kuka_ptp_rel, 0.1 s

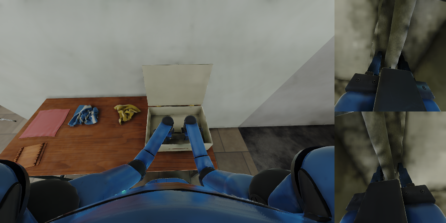R joints -7 6 92 0 -98 -82, 471 -167 29, 0 0 -100, 100 -1 0, 44. L joints -31 16 77 0 -94 -59, 471 -22 27, 0 0 -100, -100 1 0, 47. Torso joints 740. Base. Camera 104 -3 858, 60 -2 -80, -4 -100 0

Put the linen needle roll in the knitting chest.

R: PTP_REL {A1 0.00, A2 -0.03, A3 0.12, A4 0.00, A5 -0.08, A6 0.00}
L: GRIP(42.8)
